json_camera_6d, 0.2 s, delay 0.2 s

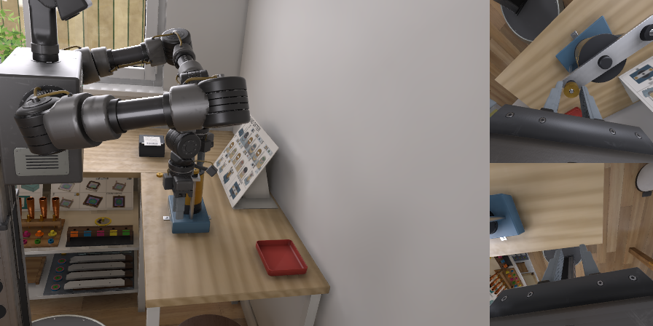R -188 136 1146, -13 91 39, 33 41 -85, 32. L -164 21 1339, -12 91 39, 59 -25 77, 33. Base. Camera 1556, 13 -91 -39
{"right": {"position": [-0.188, 0.136, 1.146], "rotation": [0.935, -0.022, 0.354, 0.332, 0.408, -0.851], "gripper": 0.032}, "left": {"position": [-0.164, 0.021, 1.339], "rotation": [-0.797, -0.326, 0.509, 0.592, -0.252, 0.766], "gripper": 0.033}, "base": [0.000, 0.000, 0.000]}

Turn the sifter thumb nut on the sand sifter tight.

{"right": {"position": [-0.188, 0.136, 1.146], "rotation": [0.935, -0.024, 0.353, 0.332, 0.409, -0.850], "gripper": 0.032}, "left": {"position": [-0.164, 0.022, 1.339], "rotation": [-0.954, -0.218, 0.204, 0.272, -0.349, 0.897], "gripper": 0.017}, "base": [0.000, 0.000, 0.000]}
